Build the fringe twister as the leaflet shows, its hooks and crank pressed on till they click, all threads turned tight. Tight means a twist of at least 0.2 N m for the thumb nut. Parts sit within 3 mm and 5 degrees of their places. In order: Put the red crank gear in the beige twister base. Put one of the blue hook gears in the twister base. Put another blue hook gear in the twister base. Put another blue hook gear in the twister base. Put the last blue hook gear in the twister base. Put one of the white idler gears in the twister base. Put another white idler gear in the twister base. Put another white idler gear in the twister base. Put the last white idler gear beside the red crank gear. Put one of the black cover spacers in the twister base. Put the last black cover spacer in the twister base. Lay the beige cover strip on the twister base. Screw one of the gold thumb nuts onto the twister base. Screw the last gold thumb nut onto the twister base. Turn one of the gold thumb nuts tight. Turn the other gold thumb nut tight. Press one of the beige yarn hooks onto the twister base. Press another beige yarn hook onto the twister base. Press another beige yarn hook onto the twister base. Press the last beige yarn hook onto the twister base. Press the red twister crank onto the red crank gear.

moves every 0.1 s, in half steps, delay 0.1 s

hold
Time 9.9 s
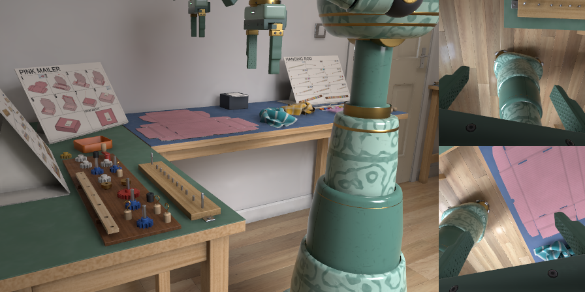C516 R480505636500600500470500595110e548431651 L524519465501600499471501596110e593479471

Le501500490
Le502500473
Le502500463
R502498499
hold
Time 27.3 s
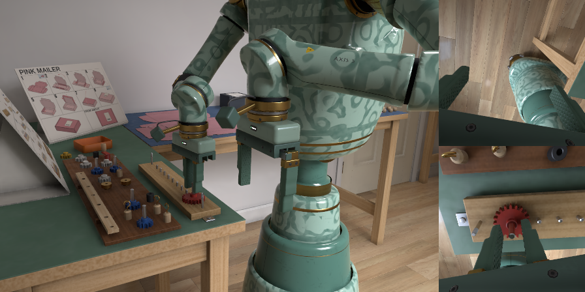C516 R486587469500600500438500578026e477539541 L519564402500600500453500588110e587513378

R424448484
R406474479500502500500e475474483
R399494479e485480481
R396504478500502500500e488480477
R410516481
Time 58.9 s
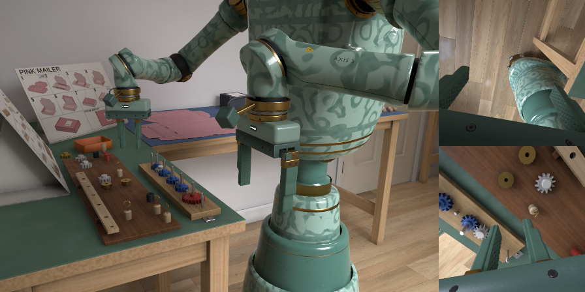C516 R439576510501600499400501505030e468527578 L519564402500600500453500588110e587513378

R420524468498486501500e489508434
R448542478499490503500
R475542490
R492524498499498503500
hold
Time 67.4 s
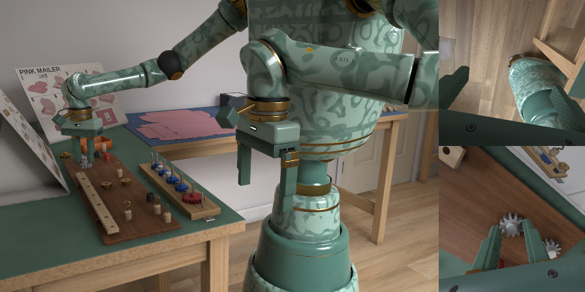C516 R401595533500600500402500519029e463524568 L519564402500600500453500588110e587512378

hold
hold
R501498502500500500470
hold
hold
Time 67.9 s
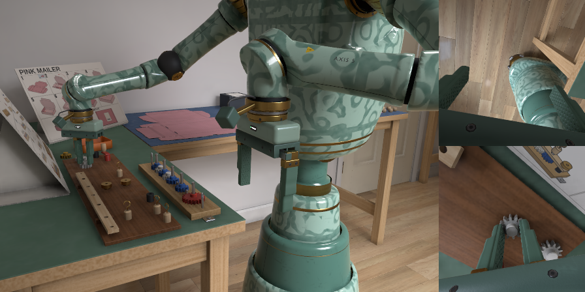C516 R401595533500600500402500519015e463525568 L519564402500600500453500588110e587512378

hold
R500496500
R500478500
R500454500
R503422498
R510404494
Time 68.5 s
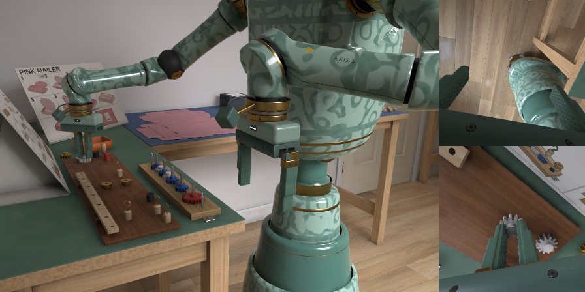C516 R401589533500600500402500519015e462524570 L519564402500600500453500588110e587512378

R535410480
R562434468
R585464455
R596486446
R601500443
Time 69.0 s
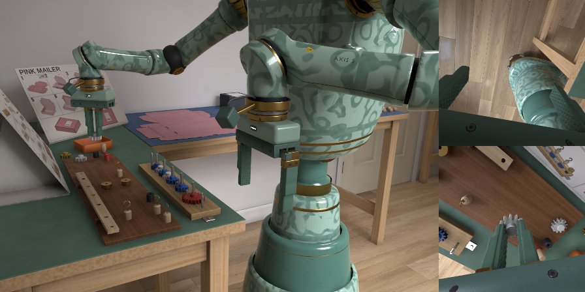C516 R415572525499600500402499519015e463521579 L519564402500600500453500588110e587512378

R602502445499500498500e516522499
R602502445
R601502443
R599500444
R601500443
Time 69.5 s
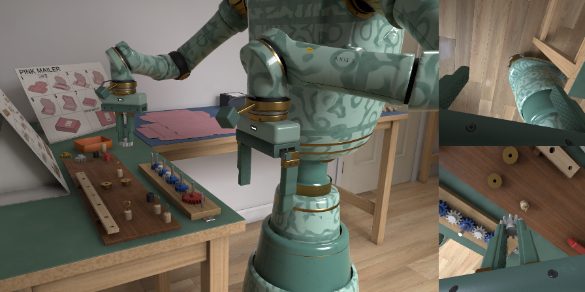C516 R441572511499600499402500519015e467525579 L519564402500600500453500588110e587513378

R601500443e507522462
R601502443500500500500e509524454
R601506446e510524449
R594516450e516526450
R572548461e535540461
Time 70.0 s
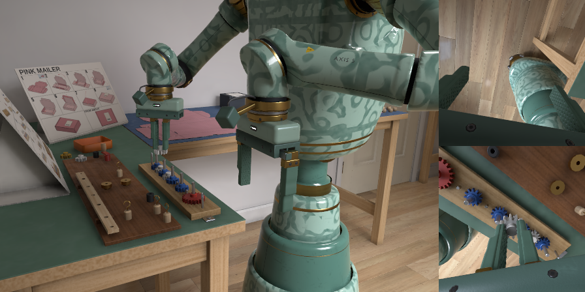C516 R466573496499600499402499519015e468531569 L519564402500600500453500588110e587513378

R546576475e551546479
R522578491
R506556498500500500500
R498530501
R498510501
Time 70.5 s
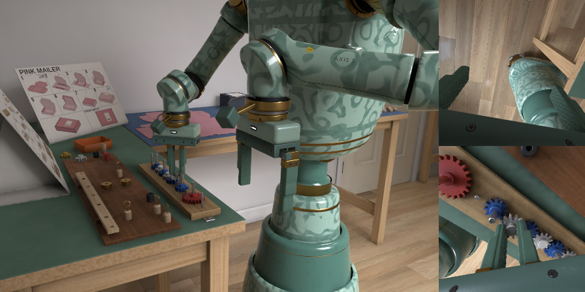C516 R475588491500600500402500519015e477539563 L519564402500600500453500588110e587512378

hold
hold
hold
R500502500
R500506500
R501510502499500498500
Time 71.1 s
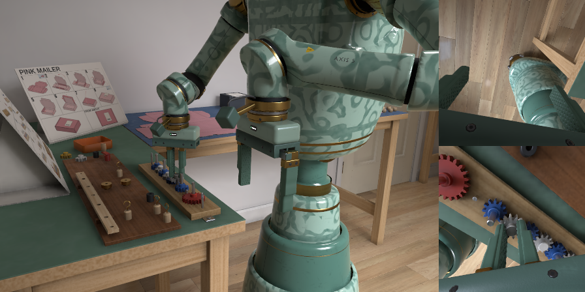C516 R475589491500600500402500520015e478540563 L519564402500600500453500588110e587512378

R499514503
R498516501
R500516500
hold
hold
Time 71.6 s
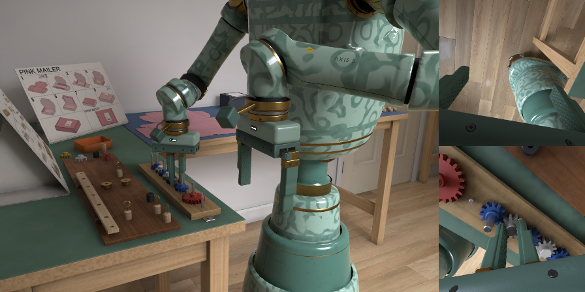C516 R475593491501600499402501520015e479541564 L520564402500600500453500588110e587512378

R500500500
hold
R500500500500500500515
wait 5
R500496500
R501476502
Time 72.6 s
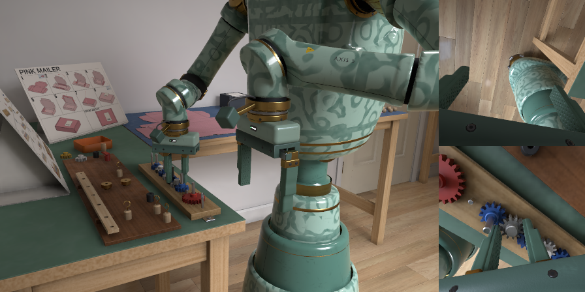C516 R475593491501600499402501520030e479541564 L519564402500600500453500588110e587513378

R498452504
R480432513
R459426526500498500500
R437448542500496500500e469466536
R419474556500496500500e482472547
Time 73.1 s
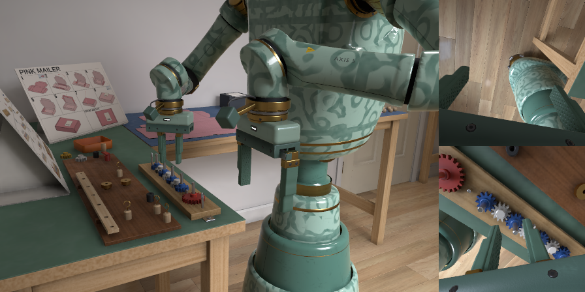C516 R469579495500600499402501519030e473536566 L519564402500600500453500588110e587512378

R414492562502496499500e489476550
R411496561502496499500e491476546
R409498562500494500500
R411500561
R411500561501496502500
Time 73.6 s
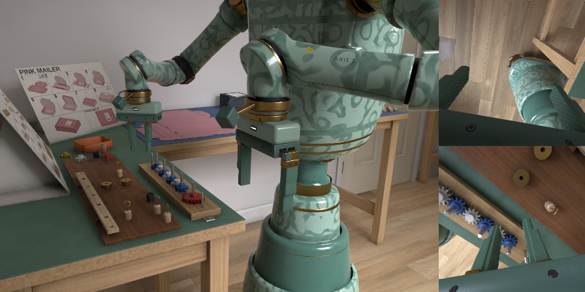C516 R446577511501600499401501514030e470529578 L519564402500600500453500588110e587512378

R411498561501494502500
R411496561
R413498560498496501500e492486510
R413498560500496500500e492490503
R413500560500494500500
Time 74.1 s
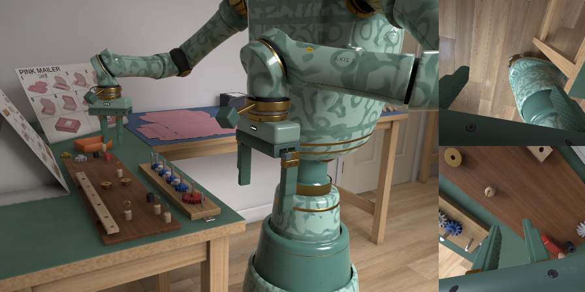C516 R423577527501600499401501510030e468523584 L519564402500600500453500588110e587512378

R413498560
R413500560499496503500
R413502560499496503500
R417510555501494502500
R437526542
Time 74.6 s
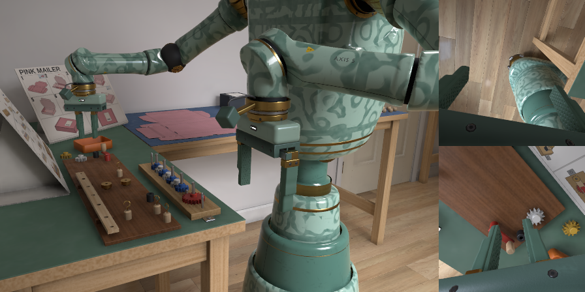C516 R400578543502600499400502506030e463519581 L519564402500600500453500588110e587513378

R461540525
R481530512
R495512503
hold
hold
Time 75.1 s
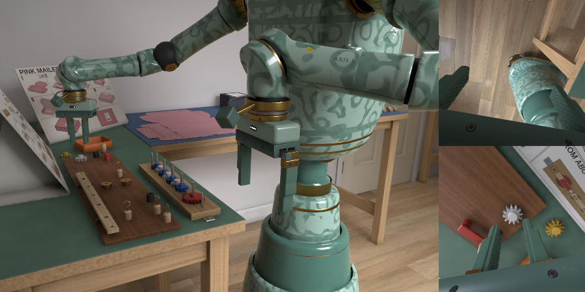C516 R393584548501600499400501504030e459518573 L519564402500600500453500588110e587513378

R498514501
R498530501501498502500
R499540498
R500540500
R500534500
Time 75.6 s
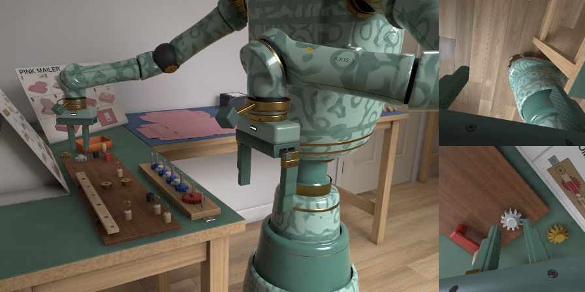C516 R392590548500600500400500504030e459519571 L519564402500600500453500588110e587513378

R501528502
hold
R500504500
hold
hold
R500500500500500500470
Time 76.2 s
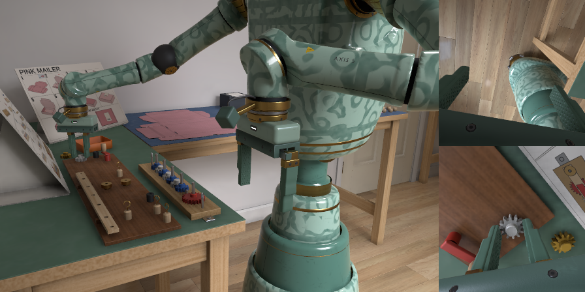C516 R392595549500600500400500503030e459520568 L519564402500600500453500588110e587513378

hold
hold
hold
R501494502
R501476502
R500452500
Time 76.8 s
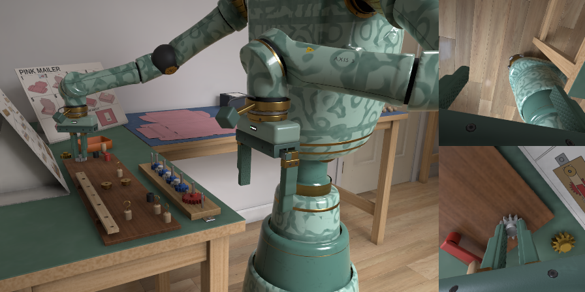C516 R392595549500600500400500503015e459520568 L519564402500600500453500588110e587513378

R505422497
R512402490
R538414471499502498500
R564442452499504498500
R585472439501504497500
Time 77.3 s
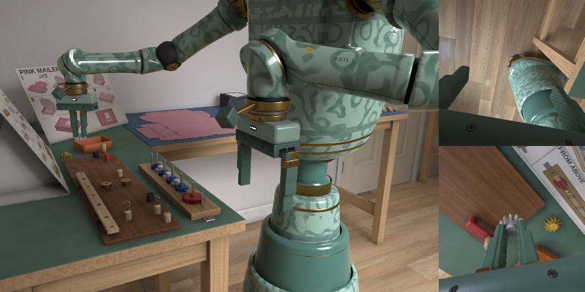C516 R395576546499600500400499504015e461518578 L519564402500600500453500588110e587513378

R589490432501504497500
R593500429499504498500
R594502428499506498500
R594502428
R593500427499504498500
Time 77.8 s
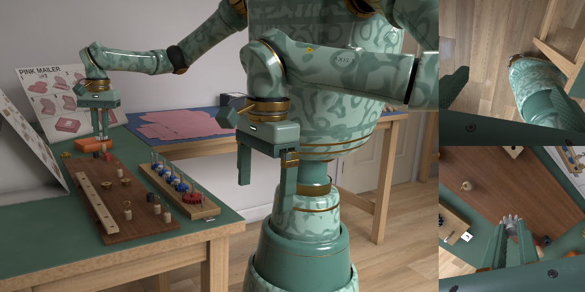C516 R418573528499600500400499508015e466522583 L519564402500600500453500588110e587513378

R593500427499504498500
R594502428501506497500e506522468
R594502428e506524461
R594502428500504500500e503522456
R591500428500504500500e500520452
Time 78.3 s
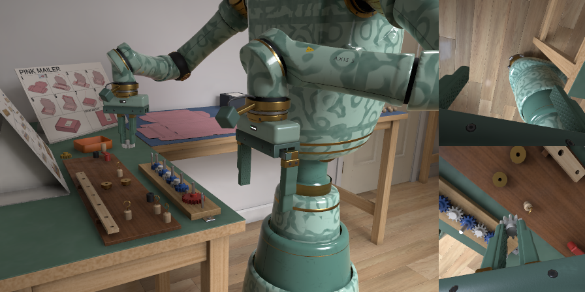C516 R442573510500600500401500512015e467526577 L519564402500600500453500588110e587512378

R590500429499506498500e502520444
R593500429e504520438
R593500429500504500500e506518435
R593500429500504500500e509518428
R587508433499504498500e519520429
